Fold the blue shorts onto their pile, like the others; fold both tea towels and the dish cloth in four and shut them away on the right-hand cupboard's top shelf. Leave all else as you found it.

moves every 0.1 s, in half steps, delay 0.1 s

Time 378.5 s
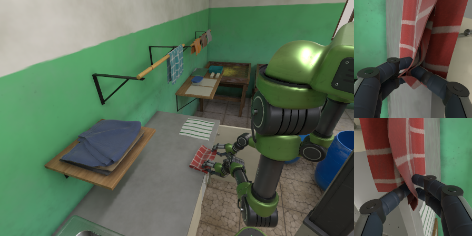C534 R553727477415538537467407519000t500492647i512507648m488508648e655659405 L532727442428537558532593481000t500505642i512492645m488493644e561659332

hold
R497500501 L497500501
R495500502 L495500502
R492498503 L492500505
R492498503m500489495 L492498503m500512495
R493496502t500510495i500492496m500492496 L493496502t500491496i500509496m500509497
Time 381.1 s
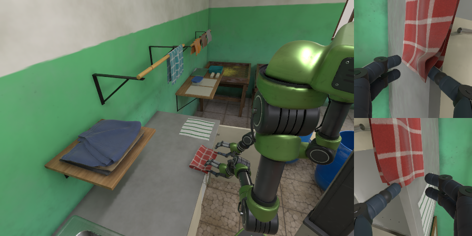C534 R560723474415538537467408519035t500473645i512526647m488526647e660659400 L538723437428537558532593481035t500527646i512475647m488474647e560658327

R517512496505492510500t500496500i500504500m500504500 L526514488505492510500t500503500m500497500
R508516501508490514500t500496500i500505500m500505500 L521516495505490515500t500505500i500496500m500496500
R505518504507490515500 L520516499505490515500t500504500
R505516504507490515500t500495500i500506500m500506500 L520516499507490515500t500506500i500494500m500494500
R505516504508490514500i500503500m500503500 L520518497507490515500t500503500i500497500m500497500
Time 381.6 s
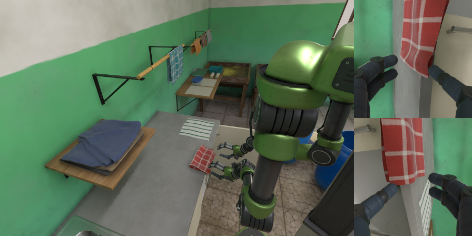C534 R563726473410529533474404514046t500468646i512532647m488531647e661659397 L543726435421529555525596486047t500532646i512469647m488469647e558659331

R505516504508488514500t500493500i500506500m500506500 L519518496507490515500t500506500i500494500m500493500
R505516504508488514500t500496500i500503500m500503500 L519516496506490513500t500503500i500497500m500496500
R504516501508490514500t500493500i500507500m500507500 L518516498506490513500t500507500i500493500m500493500
R503518503510490514500t500497500i500504500m500504500 L519516496508488514500t500503500i500496500m500497500
R503518503507490515500t500493500i500507500m500507500 L520518497507488515500t500507500i500492500m500493500
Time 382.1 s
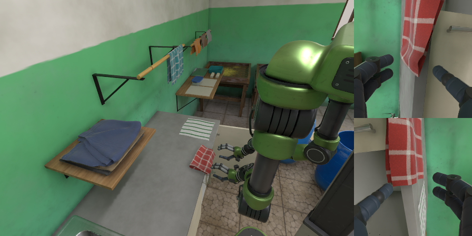C534 R564730474405517527484402507061t500460646i512538647m488538647e658659400 L547730434415517549515599492060t500539646i512462647m488462647e560659339

R505516504508490514500 L520516499507490515500
R504510501m500504500 L513510499
R503504499503496503500
L501500496500498500500
hold
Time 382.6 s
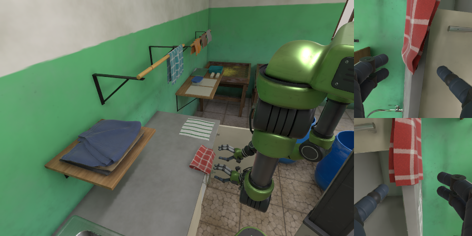C534 R565732475403509522491400502072t500455646i512543647m488544647e655659404 L550732434411508545507600496072t500545646i512456647m488456647e564659348

hold
hold
hold
R485506501t500494500i500507500m500507500 L493500502
R468514501t500496500i500505500m500505500 L483500504
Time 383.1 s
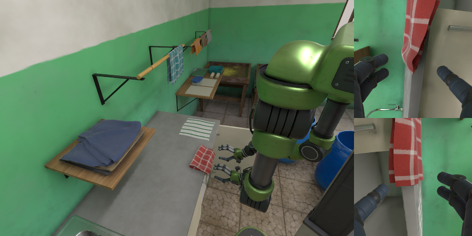C534 R564732475403509522491400502072t500454646i512544647m488544647e655659404 L549732434411509545508600496072t500545646i512456647m488456647e564659348

R454518502t500491500i500510500m500510500 L474500507
R452520503 L470498510
R450514507m500505500 L468498511
R450510509 L470498512
R452502508 L470500510
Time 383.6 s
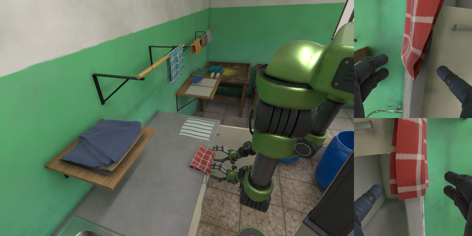C534 R556736476403509522491400502091t500446646i512554647m488554647e650659411 L544732436411509545508600496072t500545646i512456647m488456647e564659348

R457496507 L473498509
R467488507t500505500i500497500m500497500 L476498508
R479484505t500503500i500498500 L480496507m500501500
R490482503t500504500i500497500m500497500 L487496506i500501500m500501500
R503482499t500512500i500491500m500490500 L492494503i500500499m500501500
